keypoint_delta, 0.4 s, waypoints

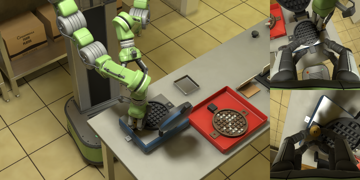R 15 1298 1012, 0 100 0, 38 0 92, 21, tips 19 -17 147, 18 20 147, -18 4 142, -18 -5 142. L 0 1200 1164, 19 78 -60, -95 0 -31, 46, tips 18 31 147, 18 -31 147, -18 -31 147, -18 32 147. Base. Camera 1390, 0 73 68, 100 0 0

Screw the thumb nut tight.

R486500490490500532510500468t500536478i500453468m500467475r500533475 L499500500496499499505499502t500500500i500500500m500500500r500500500 B499500500
